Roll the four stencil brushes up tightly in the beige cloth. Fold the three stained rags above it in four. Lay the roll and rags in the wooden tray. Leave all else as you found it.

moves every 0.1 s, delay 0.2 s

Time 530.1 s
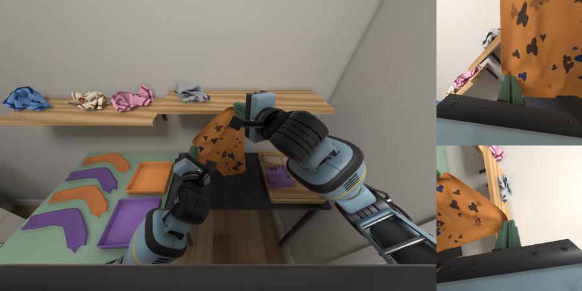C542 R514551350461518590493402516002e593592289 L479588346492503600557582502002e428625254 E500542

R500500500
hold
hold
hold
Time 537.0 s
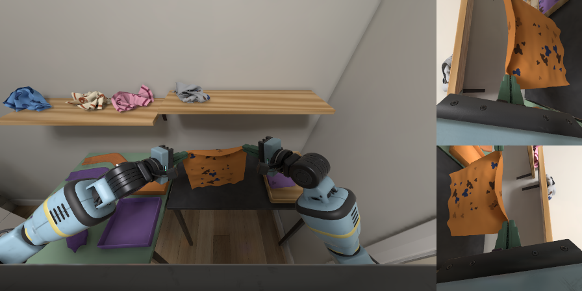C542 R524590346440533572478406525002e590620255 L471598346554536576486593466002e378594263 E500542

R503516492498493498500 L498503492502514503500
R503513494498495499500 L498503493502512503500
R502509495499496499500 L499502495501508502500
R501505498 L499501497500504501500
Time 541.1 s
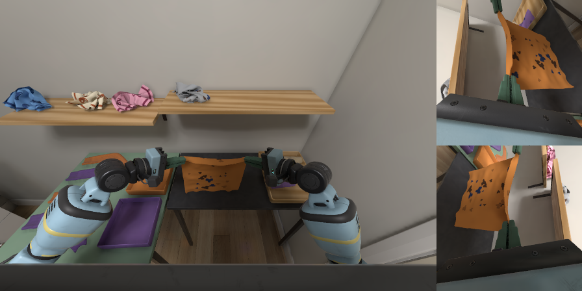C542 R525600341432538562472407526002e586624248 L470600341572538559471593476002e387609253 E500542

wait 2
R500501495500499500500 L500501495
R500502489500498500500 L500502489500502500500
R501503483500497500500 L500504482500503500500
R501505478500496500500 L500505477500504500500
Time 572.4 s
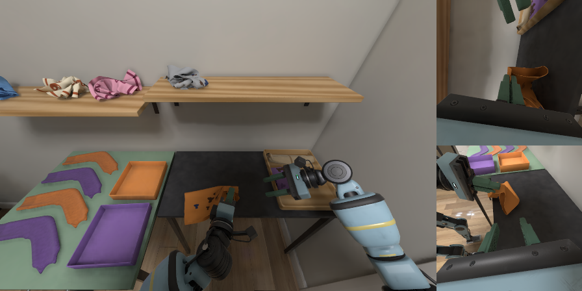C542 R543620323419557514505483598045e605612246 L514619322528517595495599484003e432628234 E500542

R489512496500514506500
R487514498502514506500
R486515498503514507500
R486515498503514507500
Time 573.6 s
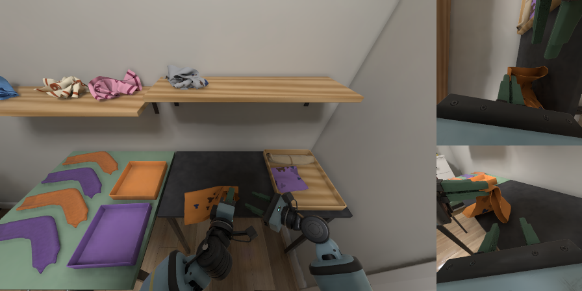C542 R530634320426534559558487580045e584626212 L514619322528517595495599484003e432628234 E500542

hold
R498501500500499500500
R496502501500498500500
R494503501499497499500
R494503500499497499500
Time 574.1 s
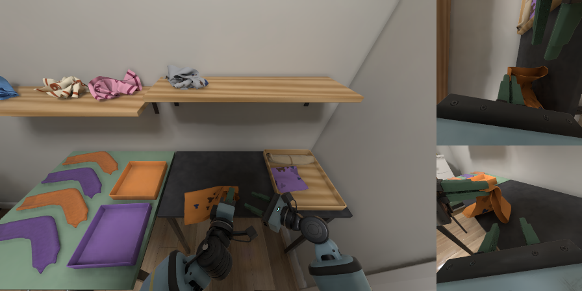C542 R529634320426534558558487581045e583626212 L514619322528517595495599484003e432628234 E500542

R495502500e496502503
R495502500500498500500e496502503
R494502500500497499500
R495502501499497499500
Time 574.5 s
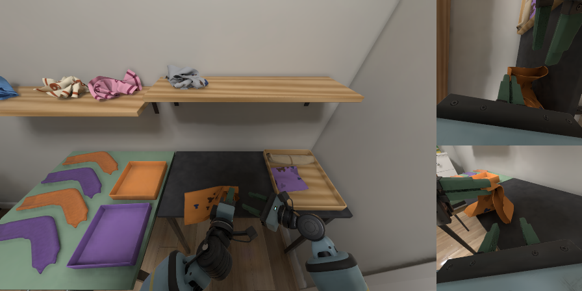C542 R527635320425535555555487583045e583626214 L514619322528517595495599484003e432627234 E500542

R495503501
R494503501500498500500
R494502500500498499500
R495502501499498499500
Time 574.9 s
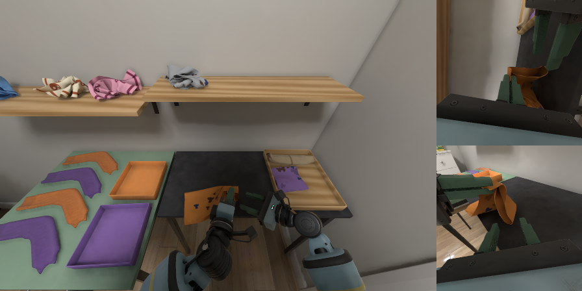C542 R524636320423537552551487585045e582627217 L514619322528517595495599484003e432628234 E500542

R495502502
R495502502
R495502501
R495502502
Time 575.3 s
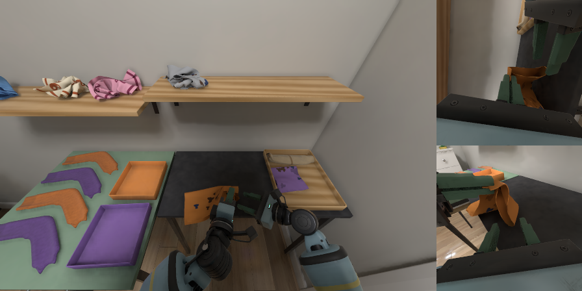C542 R522637321422538550549487586045e582627218 L514619322528517595495599484003e432628234 E500542

R496503503
R496502503
R496502503
R495502502
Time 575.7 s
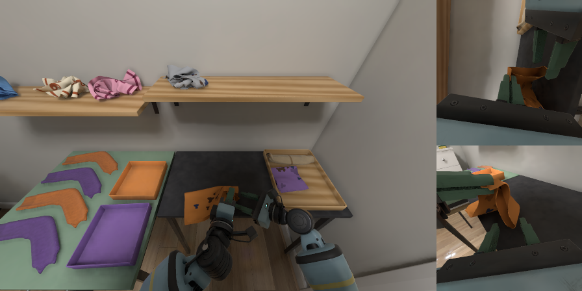C542 R520638322422538550549487586045e581627219 L514619322528517595495599484003e432628234 E500542

R495502502
R495502503
R496502503
R496503502
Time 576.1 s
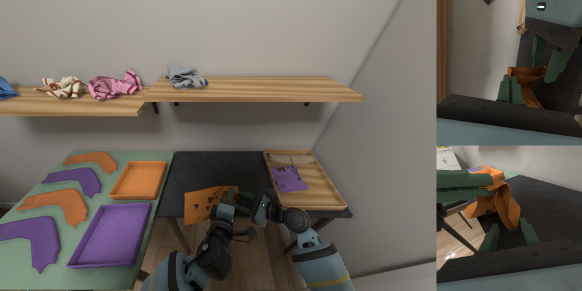C542 R517639323422538550549487586045e579627221 L514619322528517595495599484003e432628234 E500542

R496503502
R496502503
R496502503
R497501502
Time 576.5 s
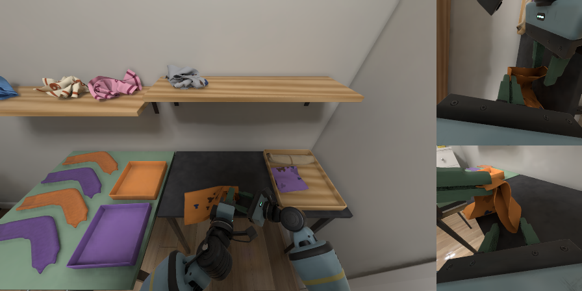C542 R516640324422538550549487586045e578628222 L514619322528517595495599484003e432628234 E500542

hold
hold
R500501501500500500495
R499501501
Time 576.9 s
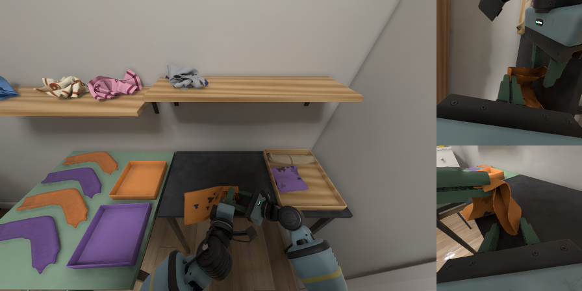C542 R515640325422538550549487586045e577628223 L514619322528517595495599484003e432628234 E500542

R498501501500500500495
R499500501500500500495
R500500501
R500500501500500500495
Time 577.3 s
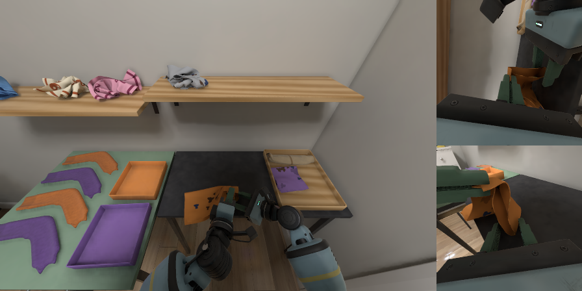C542 R514640325422538550549487586034e577628223 L514619322528517595495599484003e432628234 E500542

hold
R500500500500500500495
hold
R500500499500500500495
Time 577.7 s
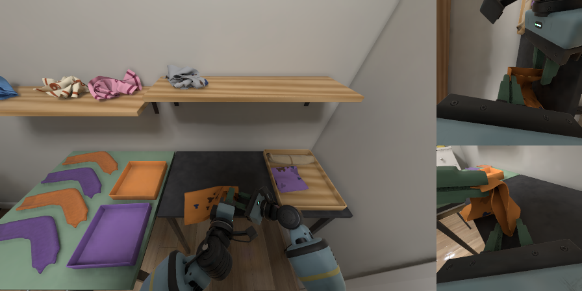C542 R514640325422538550549487586025e577628223 L514619322528517595495599484003e432628234 E500542

hold
R500500500500500500495
hold
R500500500500500500495
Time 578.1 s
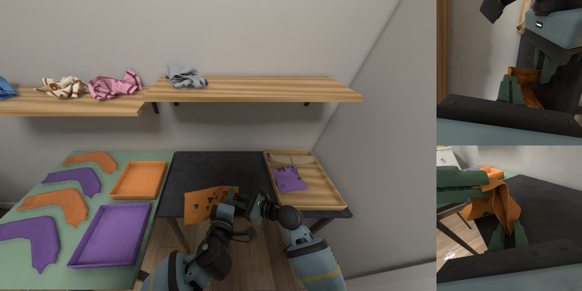C542 R514640325422538550549487586015e577628223 L514619322528517595495599484003e432628234 E500542

hold
R500500500500500500497
hold
R500500500500500500497
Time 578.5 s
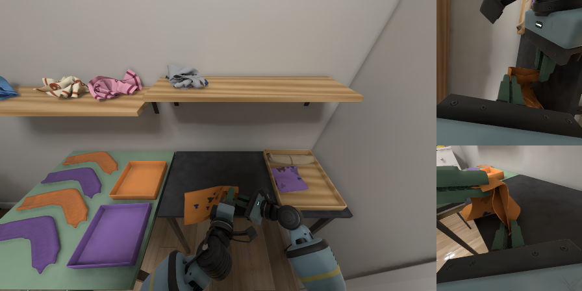C542 R514640325422538550549487586004e577628223 L514619322528517595495599484003e432628234 E500542

hold
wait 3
R500500500500500500505
hold
hold
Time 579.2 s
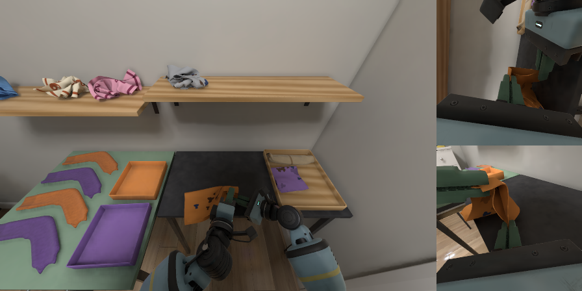C542 R514640325422538550549487586002e577628223 L514619322528517595495599484003e432628234 E500542

hold
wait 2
R502496501503500498500 L500497501499502501500
R506492502506500495500 L500493502498504502500
R509487503508500492500 L499489503497506503500
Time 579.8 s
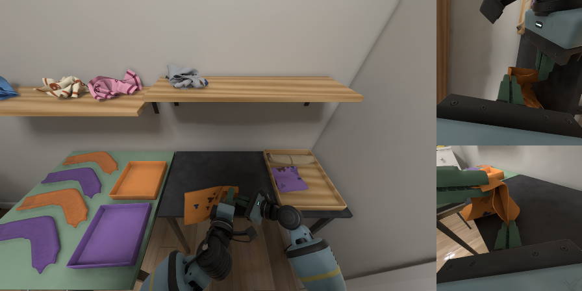C542 R515640325422538550549487586002e577628223 L514619322528517594495599484003e432628234 E500542

R512484504510501490500e505499499 L500487503495507504500
R513482505512501489500e505499499 L500485504495507504500
R513481505512501488500 L501484504495508504500
R514479507512501488500 L503485505496508505500
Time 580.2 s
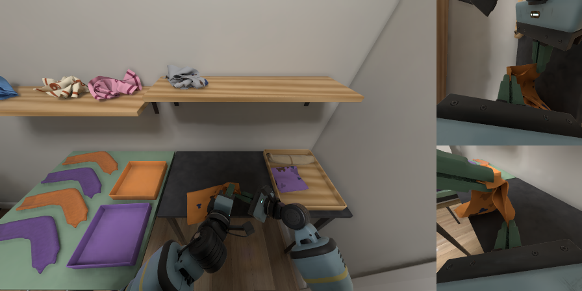C542 R519634327428540556547469583002e579627223 L514614323536524590488597479003e429626240 E500542

R515478507511501488500 L504484506496507505500
R516477507510501487500 L506484507496507506500
R517476508509501486500 L508484507496507506500
R517475509509501486500e508496512 L508484507496507506500e502484530
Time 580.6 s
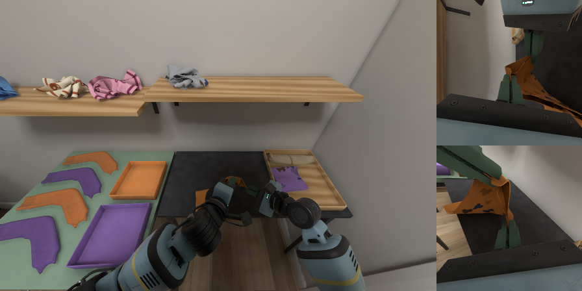C542 R525625329436542564540447575002e583626224 L515607325544532584479594475003e426622250 E500542

R517475509509501486500e507496512 L508484508496507506500
R517474509509501486500 L508484508496506506500
R517474509509501487500 L509484508496506506500
R516474510507501488500 L509483510497506505500
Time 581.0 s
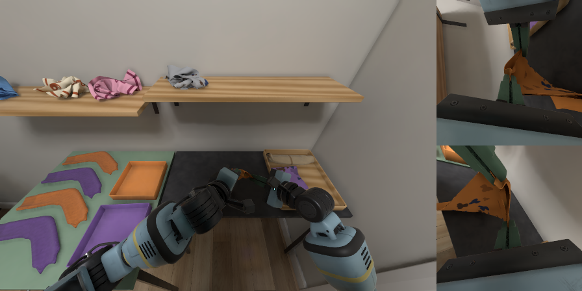C542 R534613334448546572527428564002e588624231 L520599329549542576466590473003e428614266 E500542

R514473512505501488500 L509482511498505505500
R513472513504500489500 L510482511498505504500
R513472513504500490500e507489526 L511481511498505504500
R513472512504500490500 L510481512498504504500
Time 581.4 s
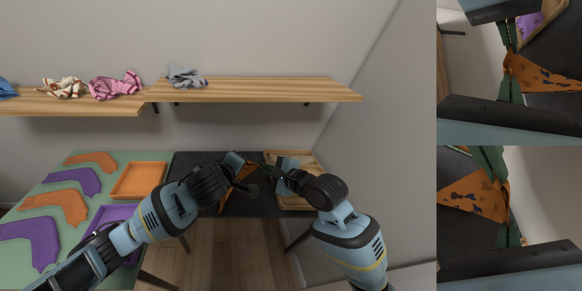C542 R540603338456547577515420558002e592621238 L523593333552548571458587473003e431608274 E500542

R512472512504501489500 L510482511499504504500
R513472513504501489500 L511482511499505504500
R513472513503500490500 L511482511498505504500
R513472513503500490500 L510482512498504504500
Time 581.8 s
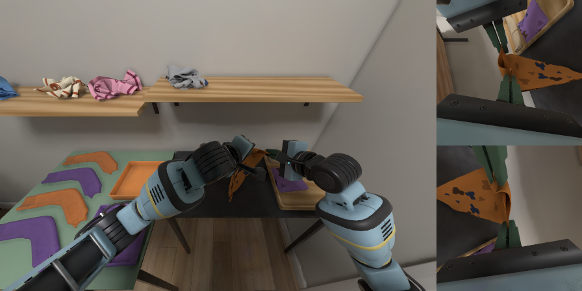C542 R545590343465549580502415553002e596615250 L528585338554552566451583474003e436600282 E500542

R513473512504501489500e505482524 L510482511498504504500
R510477510503501491500 L508486509499504503500
R507484507502500494500 L505490506499503502500
R504491504 L502494503
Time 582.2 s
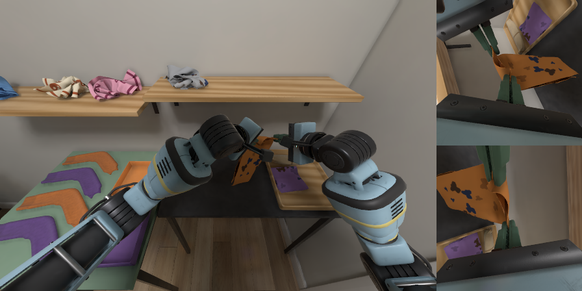C542 R551579349473550582489413549002e600607260 L533577342555558561444579475003e441590289 E500542

hold
L500500500
hold
hold
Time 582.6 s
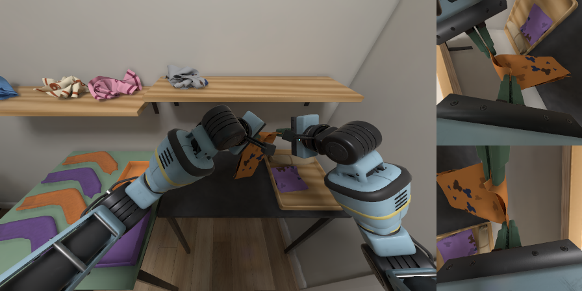C542 R552575350475550583486413548002e601604264 L534575343555559559443578476003e443587291 E500542

hold
hold
hold
hold
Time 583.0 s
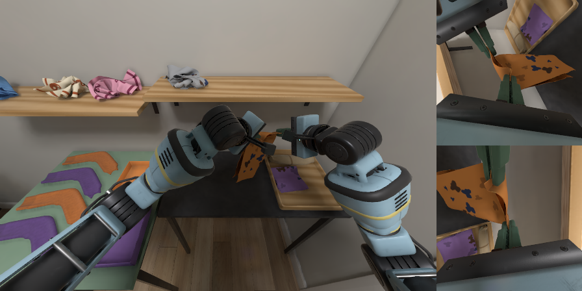C542 R552575350475550583486413548002e601604264 L534575343555558559443578476003e443587291 E500542

hold
hold
hold
hold
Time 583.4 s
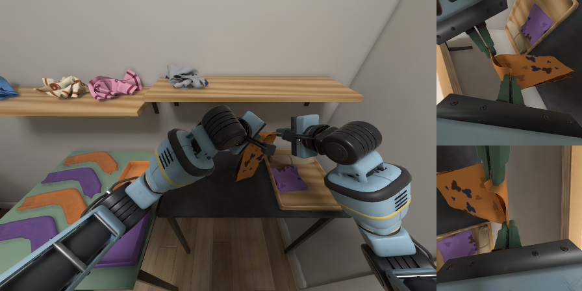C542 R552575350475550583486413548002e601604264 L534575343555558559443578476003e443587291 E500542

hold
hold
hold
hold
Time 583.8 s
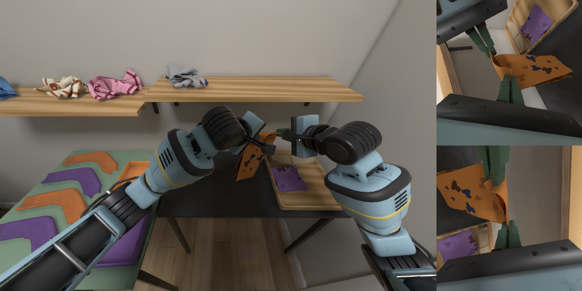C542 R552575350475550583486413548002e601604264 L534575343555558559443578476003e443587291 E500542

hold
hold
Re496502500
Re486508500
Re478512500
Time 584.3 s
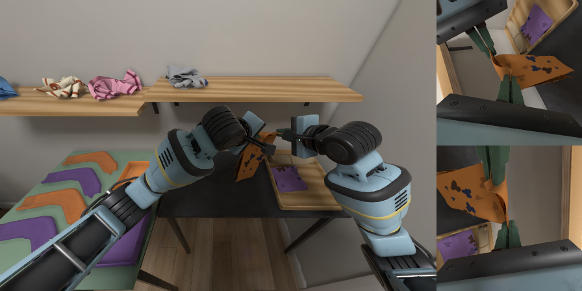C542 R552575350475550583486413548002e601604264 L534575343555558559443578476003e443587291 E500542

Re474513501
Re477510501
hold
hold
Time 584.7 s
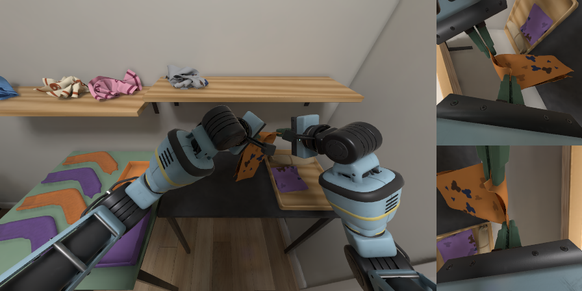C542 R552575350475550583486413548002e593608264 L534575343555559559443578476003e443587291 E500542

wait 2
R500500500
hold
B500499492
B500498477
B499496460
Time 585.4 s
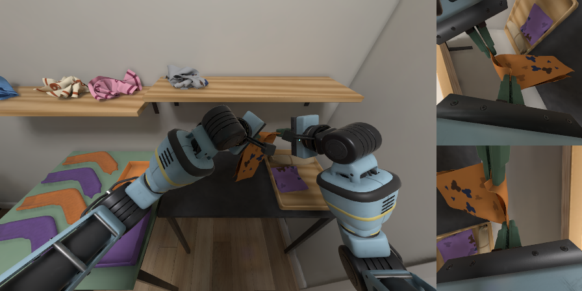C542 R552575350475550583486413548002e590610264 L534575344555558559443578476003e443587291 E500542

B499494447
B499493437
B499493434
B499494436
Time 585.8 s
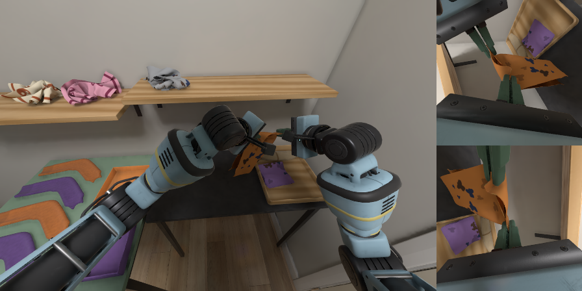C542 R552575350475550583486413548002e592610262 L534575344555559559443578476003e446587292 E500542

B499495444
B499496455
B499497471
B500499488
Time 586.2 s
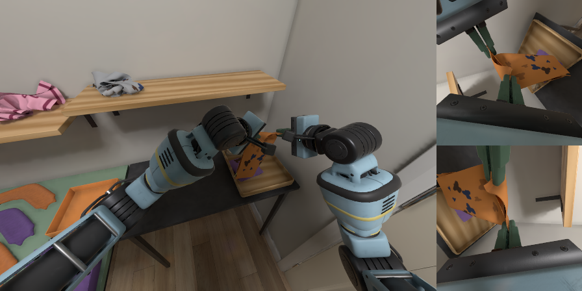C542 R552575350475550583486413548002e589610264 L534575344555559560443578476003e443587291 E500542

hold
hold
hold
hold
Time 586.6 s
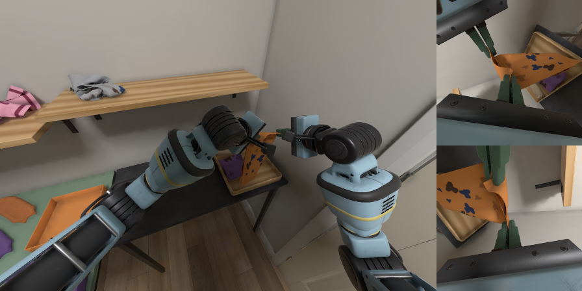C542 R552575350475550583486413548002e589610264 L534575344555559560443578476003e443587291 E500542

hold
hold
hold
R500500500
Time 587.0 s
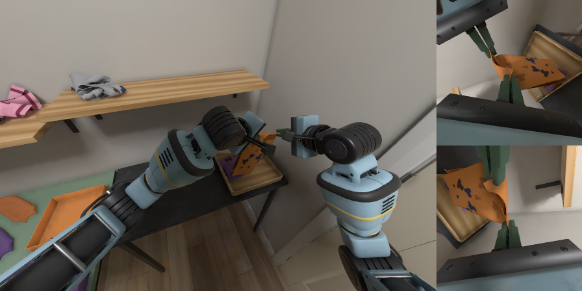C542 R552575350475550583486413548002e589610264 L534575344555559560443578476003e443587291 E500542

hold
hold
hold
hold
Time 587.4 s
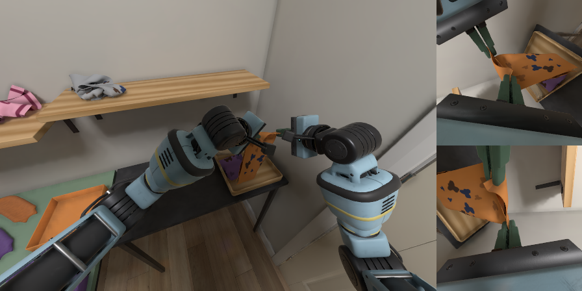C542 R552575350475550583486413548002e590610264 L534575344555559559443578476003e443587291 E500542

hold
hold
hold
hold
